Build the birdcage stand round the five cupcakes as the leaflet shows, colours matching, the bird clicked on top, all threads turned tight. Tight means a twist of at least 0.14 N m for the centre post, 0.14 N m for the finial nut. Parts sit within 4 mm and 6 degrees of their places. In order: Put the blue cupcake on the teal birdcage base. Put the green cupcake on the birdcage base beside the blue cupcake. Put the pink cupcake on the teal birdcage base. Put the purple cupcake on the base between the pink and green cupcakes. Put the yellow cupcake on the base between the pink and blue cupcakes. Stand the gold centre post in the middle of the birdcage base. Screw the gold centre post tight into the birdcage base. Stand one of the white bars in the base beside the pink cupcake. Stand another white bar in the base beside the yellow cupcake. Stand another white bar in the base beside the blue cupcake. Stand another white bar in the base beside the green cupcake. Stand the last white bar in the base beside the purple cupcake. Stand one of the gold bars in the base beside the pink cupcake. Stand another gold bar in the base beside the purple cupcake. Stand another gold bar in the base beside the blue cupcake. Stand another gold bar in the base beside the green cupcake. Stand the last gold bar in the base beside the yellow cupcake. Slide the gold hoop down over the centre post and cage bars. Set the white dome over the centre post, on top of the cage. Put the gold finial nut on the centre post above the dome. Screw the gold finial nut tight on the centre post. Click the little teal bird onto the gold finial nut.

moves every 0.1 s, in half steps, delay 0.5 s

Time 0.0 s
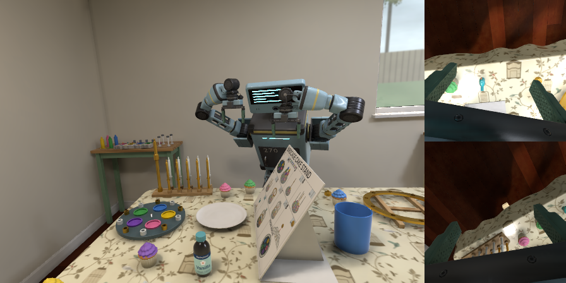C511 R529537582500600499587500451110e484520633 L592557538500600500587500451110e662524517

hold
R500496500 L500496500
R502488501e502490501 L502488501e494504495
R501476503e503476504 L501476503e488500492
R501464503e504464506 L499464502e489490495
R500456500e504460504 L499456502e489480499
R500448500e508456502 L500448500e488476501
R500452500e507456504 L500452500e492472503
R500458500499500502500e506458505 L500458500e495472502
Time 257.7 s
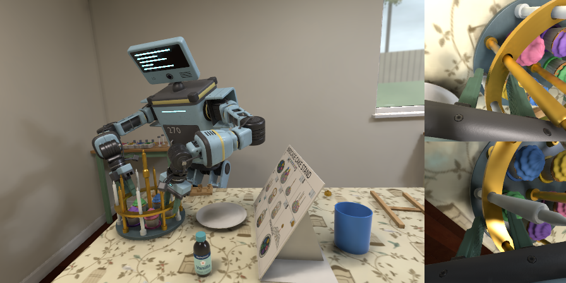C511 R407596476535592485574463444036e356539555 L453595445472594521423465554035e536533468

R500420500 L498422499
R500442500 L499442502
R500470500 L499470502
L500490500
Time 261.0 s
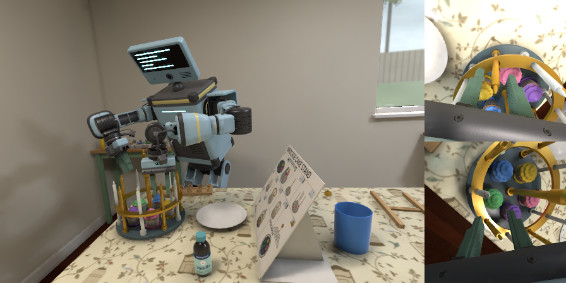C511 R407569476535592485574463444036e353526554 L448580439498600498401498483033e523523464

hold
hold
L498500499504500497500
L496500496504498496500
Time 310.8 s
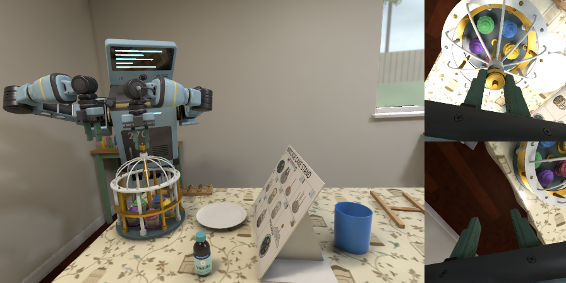C511 R378534476500600500588500452046e302490488 L429542461500600500597500524027e487502509

L500492500
hold
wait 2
L500502500
L500506500
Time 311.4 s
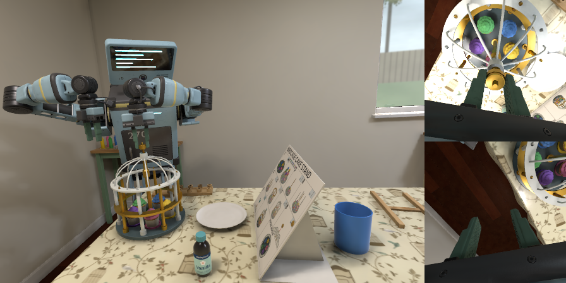C511 R378534476500600500588500452046e302490488 L429541461500600500597500524027e487502509

L500508500
L500508500
L500508500
L500508500
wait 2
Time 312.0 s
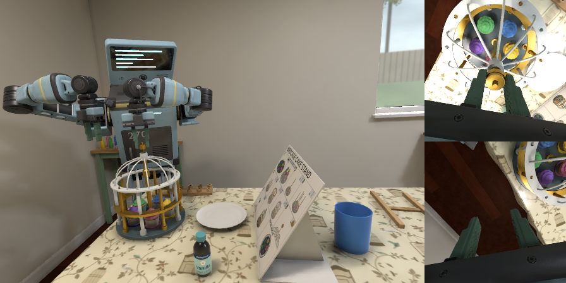C511 R378534476500600500588500452046e302490488 L429542461500600500597500524027e487502509

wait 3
L497508501
L499508502
L501508503
L502508501
hold
L502506501
L503508499
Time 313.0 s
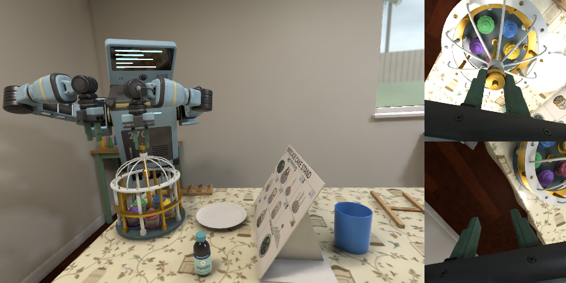C511 R378534476500600500588500452046e302490488 L429542461500600500597500525027e487502509

L502508496
hold
L499508497
hold
L499508497
L496508498
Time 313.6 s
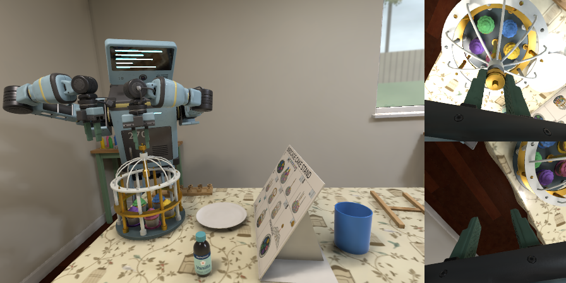C511 R378534476500600500588500452046e302490488 L429542461500600500597500524027e488502509

hold
L496508500
L496506503
L496508503
L496508503
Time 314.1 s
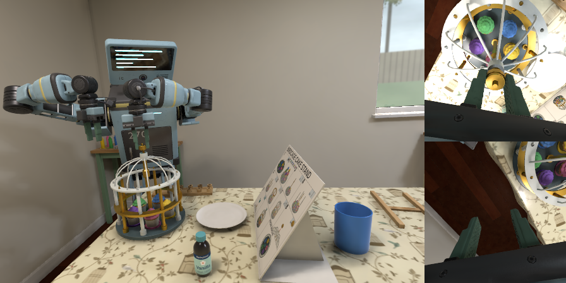C511 R378534476500600500588500452046e302490488 L429542461500600500597500524027e487502509

L500508504
L502508505
hold
L504508502
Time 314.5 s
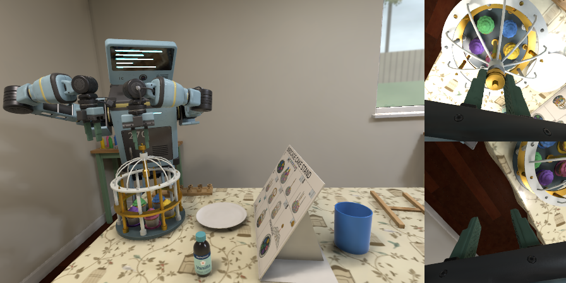C511 R378534476500600500588500452046e302490488 L429542461500600500597500525027e487502509

L506508501
L509508500
hold
L504504497
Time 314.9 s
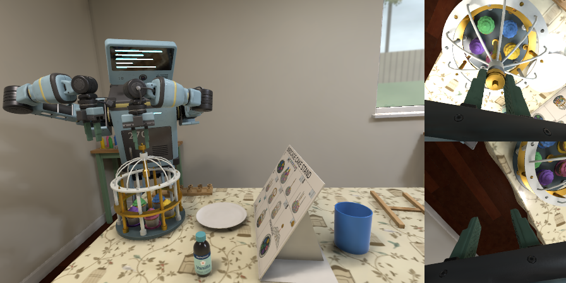C511 R378534476501600500588500452046e302490488 L429542462500600500597500524027e488502509

L501502498
L500504500500500500500
L500508500
L503508499
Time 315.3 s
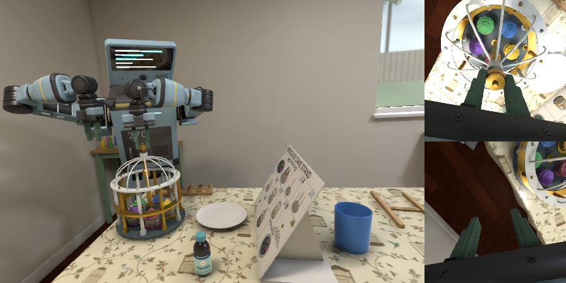C511 R378534476501600500588500452046e302490488 L430543462500600500597500524027e488503510

L503510499
hold
L500512500
L500510500
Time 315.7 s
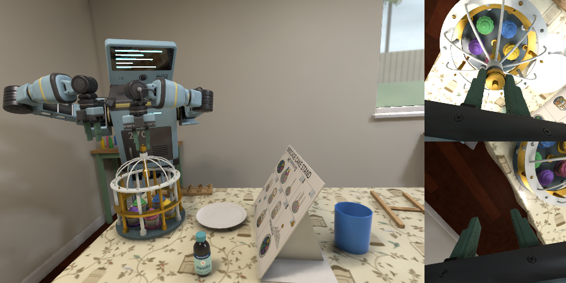C511 R378534476501600500588500452046e302490488 L430543462500600500597500524027e488503509

L500510500502500501500
L502508501503500499500
hold
L501500498500500500500
hold
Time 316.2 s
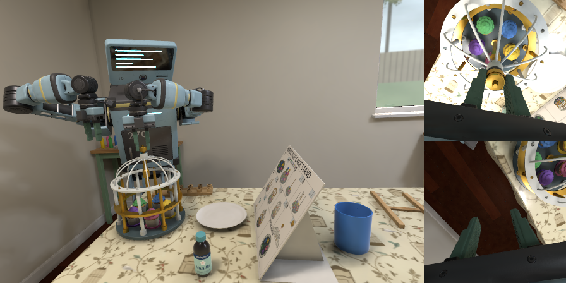C511 R378534476501600500588500452046e302490488 L430544462500600500597500524027e488504509

hold
L500500500
hold
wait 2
L500498500
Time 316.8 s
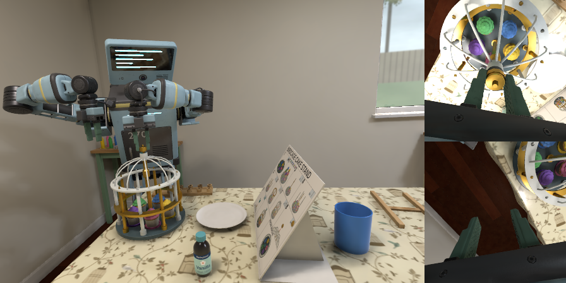C511 R378534476500600500588500452046e302490488 L430544461500600500597500524027e488504509

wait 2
L500498500500542500500
L501498498500582500500
L501498498500600500500
L500498500500600500500e500500500
L500498500500602500500
L499498497500602500500
L499498497500602500500
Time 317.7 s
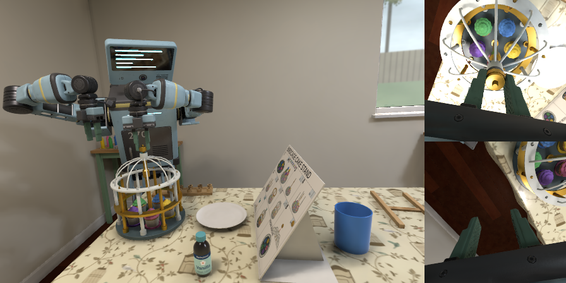C511 R378534476500600500588500452046e302490488 L430544461499600500600501504027e488504509

L498498499500600500500e498500499
L498498499500600500500
L498498499499600502500
L498498499499602502500e500500500
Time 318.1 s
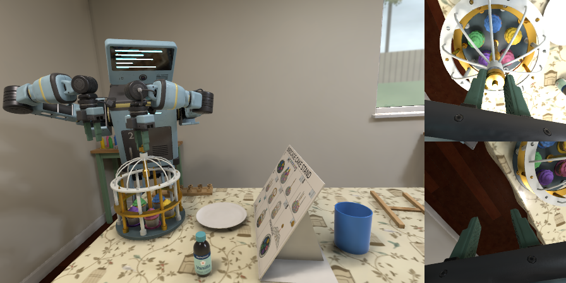C511 R378534476500600500588500452046e302490488 L430544461499600500576501435027e488505509

L498498499500602500500
L498500499500602500500
L498500499499602502500
L497500501500602500500e500498500
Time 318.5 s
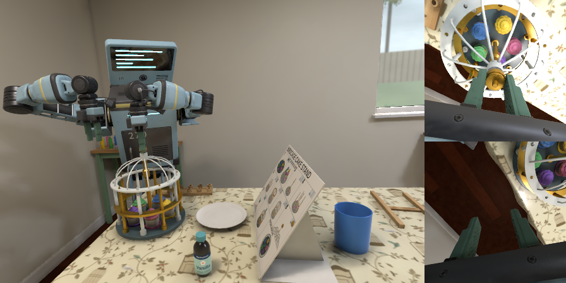C511 R378534476500600500588500452046e302490488 L430544461499600500503500400027e488506509

L497500501500602500500
L497500501502602501500
L497500501502600501500
L497500501502602501500e501500503
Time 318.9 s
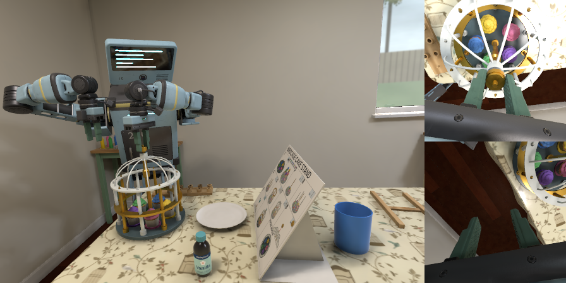C511 R378534476500600500588500452046e302490488 L430544461499600501441500419027e488507509

L497500501502602501500
L497500501502602501500
L499500502500594500512
L499500502500560500500
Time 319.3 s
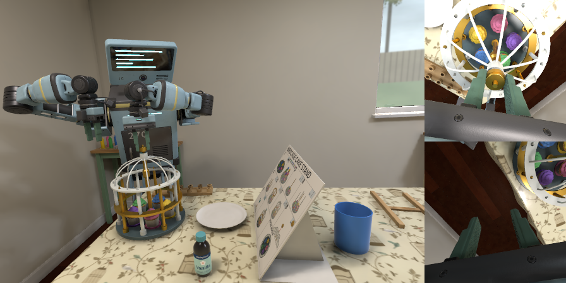C511 R378534476500600500588500452046e302490488 L430544461499600501402499481027e487507509

L500500500502522501500
L500500500
hold
L502502501
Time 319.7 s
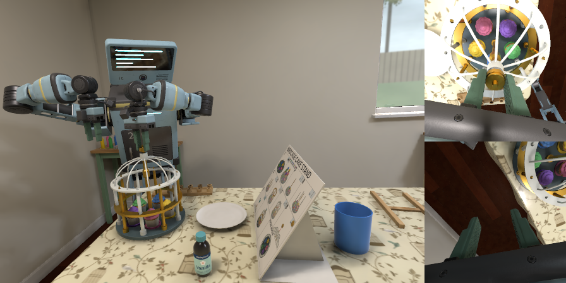C511 R378534476500600500588500452046e302490488 L429544461499600501420499560035e487507509

L502504501498500499500
hold
hold
hold
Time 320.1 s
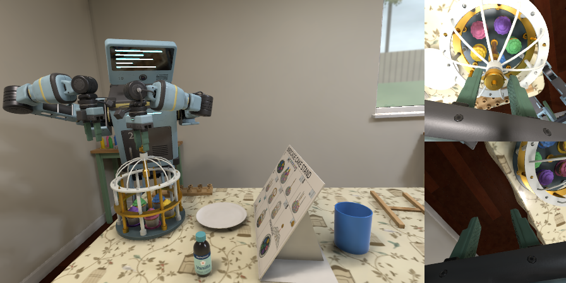C511 R378534476500600500588500452046e302490488 L429544461499600502426498567039e487508508

L500500500500456500500e502494501
L500500500500412500500
L501500498500394500500
R500500500 L500500500500394500500e500496500
L500500500500394500500
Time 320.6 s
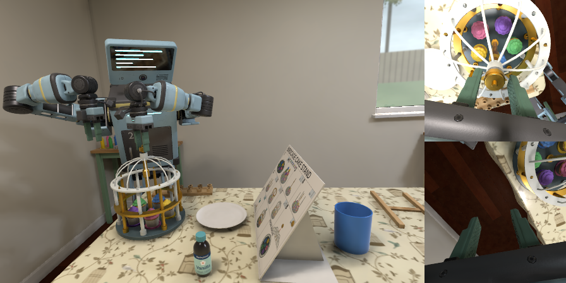C511 R378534476500600500588500452046e302490488 L429544461499600501426499567039e487508509

L500498500500394500500
L500500500500394500500e500496500
L500500500500394500500
L500500500500394500500
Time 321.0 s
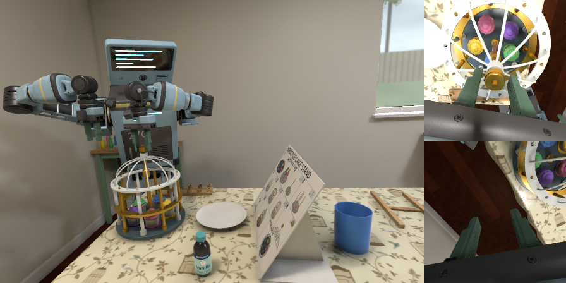C511 R378534476500600500588500452046e302490488 L429544461499600501403499523039e488508509

L500500500500394500500e500496500
L500500500500394500500
L500498500500394500500
L500500500503394499500e499496502
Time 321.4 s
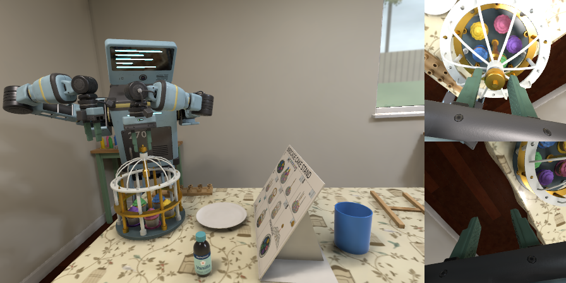C511 R378534476500600500588500452046e302490488 L429544461499600501415499447039e488507509

L500500500502394501500
L500500500500394500500
L500502500501394498500e498498499
L500500500501394498500
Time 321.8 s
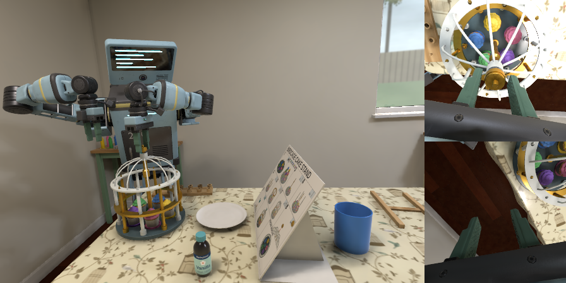C511 R378534476500600500588500452046e302490488 L429544461499600500478500403039e488506509

L500500500500396500500
L500498500500396500500e504492504
L500500500500394500500
L500498500500394500500
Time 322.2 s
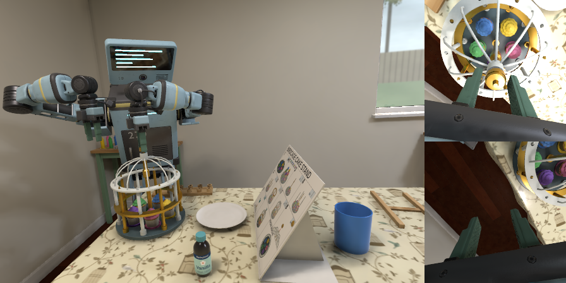C511 R378534476500600500588500452046e302490488 L429544461499600501553501415039e488506509

L500502500500394500500
L501500498500394500500e502492501
L500500500500394500500
L500500500500394500500
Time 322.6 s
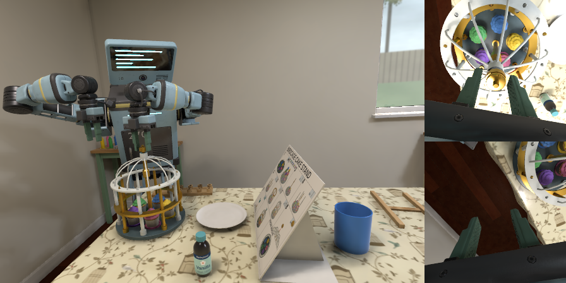C511 R378534476501600500588500452046e302489488 L429544461499600501599501487039e488504509

L500498500500394500500
L500500500500394500500e503490504
L500500500500402500500
L500500500500438500500
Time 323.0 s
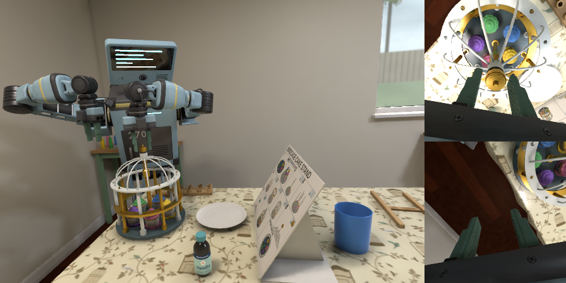C511 R378535476500600500588500452046e302490488 L429544461499600501579500561039e488504509

hold
L500500500500496500500
L500500500500500500495
hold
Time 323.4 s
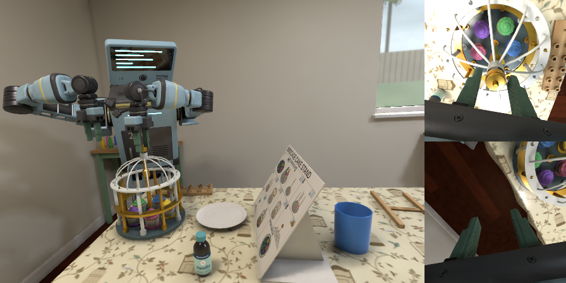C511 R378534476501600500588500452046e302489488 L429544461499600501513499599039e488502510

L500500500500500500495
hold
L500500500500500500495
hold
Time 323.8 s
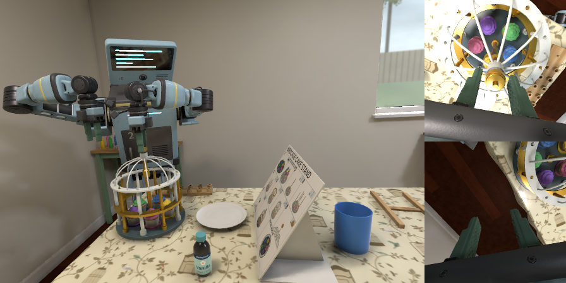C511 R378534476500600500588500452046e302490488 L429544461499600501494499600038e488503510

L500500500500508500495
L500500500500544500500
L500500500500584500500
L500500500500602500500e500502500
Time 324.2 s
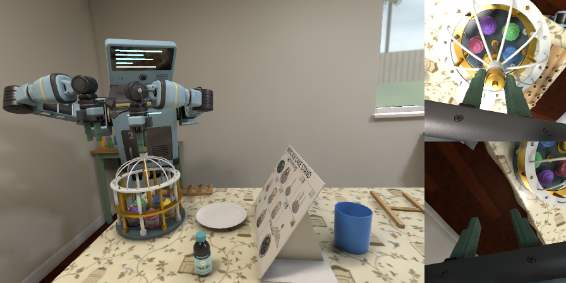C511 R378534476500600500588500452046e302490488 L429544461499600501494499600029e488503510

L500500500500606500500
L500500500500606500500
L500500500500608500500
L500500500500608500500e500502500
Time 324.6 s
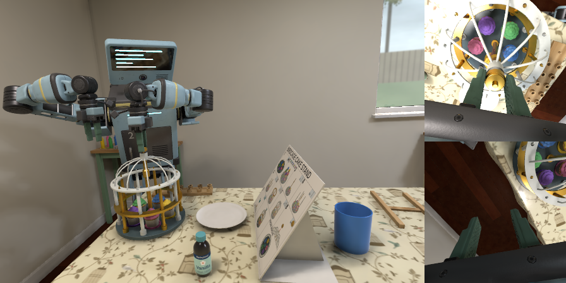C511 R378534476500600500588500452046e302490488 L429544461499600501508499600028e488503509

L500500500500606500500
L498500499499606502500
L498500499500608500500
L500500500500606500500e500500500
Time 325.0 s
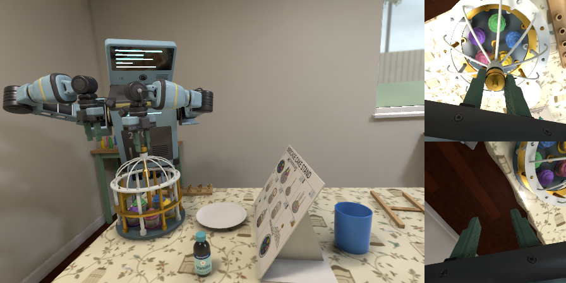C511 R378534476500600500588500452046e302490488 L429544461499600501575500566028e488504509

L498500499500606500500
L498500499500606500500
L498500499500608500500
L498500499500608500500e500500500
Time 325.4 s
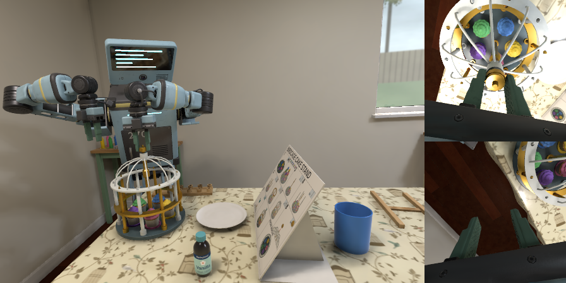C511 R378534476500600500588500452046e302490488 L430544461499600501600501493028e488505509

L498500499500606500500
L498500499499606502500
L498500499502606501500e501500503
L497500501500608500500
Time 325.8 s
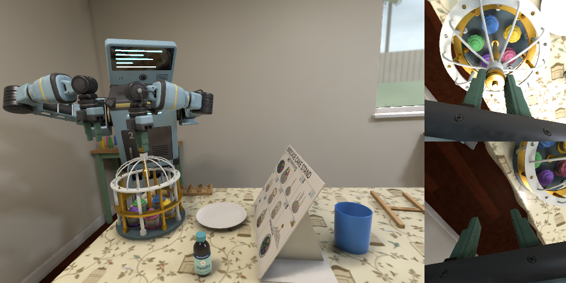C511 R378534476500600500588500452046e302490488 L430544461499600501566501425028e488506509

L497500501500606500500
L498500499500606500500
L498500499499608502500
L499500502499608502500e503498499
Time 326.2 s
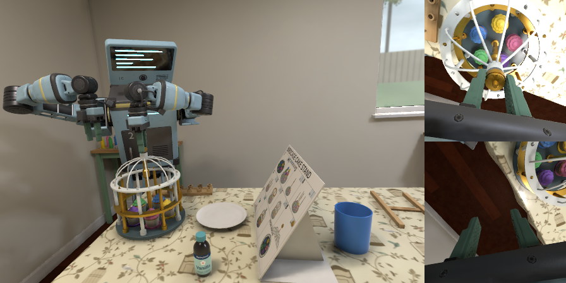C511 R378534476500600500588500452046e302490488 L430544461499600501482500402028e488506509

L499500502500606500500
L498500499500606500500
L498500499502606501500
L499500502500606500500e500500500
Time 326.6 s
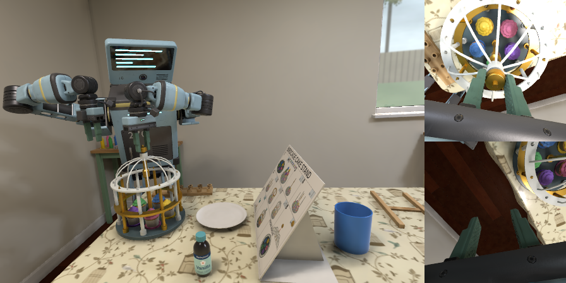C511 R378534476500600500588500452046e302489488 L430544461499600501424500435028e487507509

L499500502500600500500
L500500500500564500500
hold
hold
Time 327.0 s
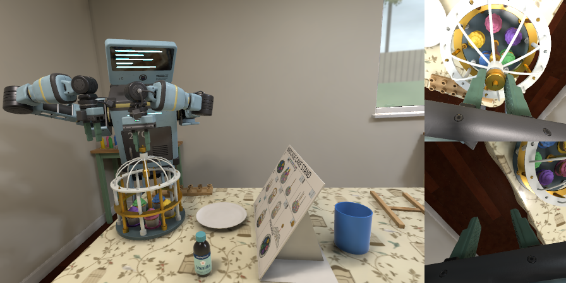C511 R378534476500600500588500452046e302490488 L430544461499600501400499509028e488507509

hold
L500500500502500501511
hold
L499500502500500500500
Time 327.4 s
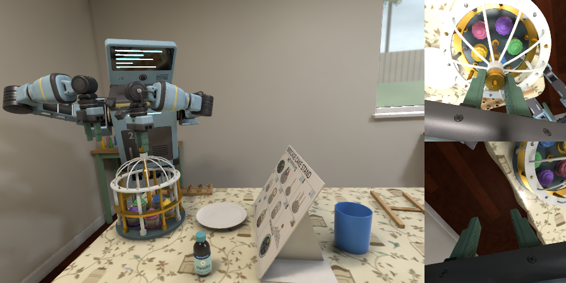C511 R378534476500600500588500452046e302490488 L430544461499600501427499568028e487508509

hold
L500500500500476500500
L501500498500434500500
L501500498500404500500e502494501
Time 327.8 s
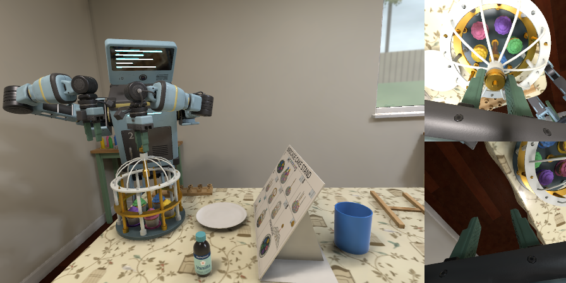C511 R378534476500600500588500452046e302490488 L429544461499600501428498569039e487508509

L500500500500396500500
L500500500500394500500
L500500500500394500500
L500500500500394500500e500494500
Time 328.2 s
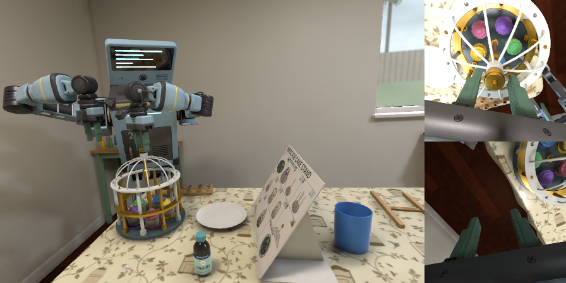C511 R378534476500600500588500452046e302490488 L429544461499600501419499559039e487508509

L500500500501394498500
L500500500501394498500
L500500500500394500500e500496500
L500500500500394500500
